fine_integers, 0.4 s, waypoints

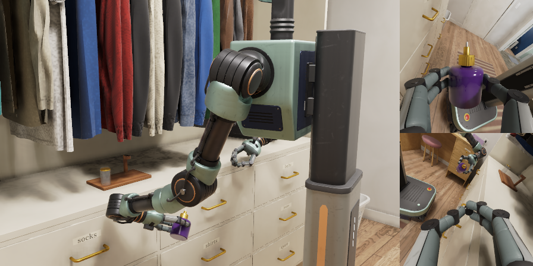R 392 -429 833, 16 89 -44, 87 8 49, 3, tips 0 -10 145, 12 8 146, -12 13 146. L 388 15 719, -46 -77 -45, -86 26 44, 53, tips 0 34 145, 12 -36 147, -12 -35 146. Base. Camera -339 1067 1298, 51 -83 -20, -85 -52 0
39204,-42861,83281,-13045,-19607,-13570,275,0,-957,14454,1152,762,14554,-1151,1295,14608,38789,1534,71892,14309,-14706,3226,5297,0,3449,14475,1151,-3577,14700,-1152,-3539,14603,0,0,0

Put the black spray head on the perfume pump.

39591,-32051,82281,-12928,-19551,-13622,0,0,123,13959,1151,371,14452,-1152,159,14171,39104,1023,72492,14003,-14885,3070,3807,0,-349,12913,1152,-276,13789,-1152,-152,13469,3,58,2
